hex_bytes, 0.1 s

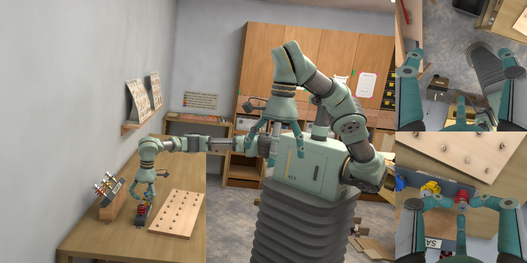R -171 603 1245, 0 100 0, -26 0 -96, 34, tips 0 -24 132, 22 12 133, -22 13 132. L 219 207 768, 0 100 0, -70 0 72, 142, tips 0 82 147, 71 -41 147, -71 -41 147. Base. Camera 711, 2 22 98, 99 -10 0

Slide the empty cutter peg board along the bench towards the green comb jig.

89B7277FE7FF7FD84EC29800800800800800800800800800800800800800800800000800800800800800800800800800800800800
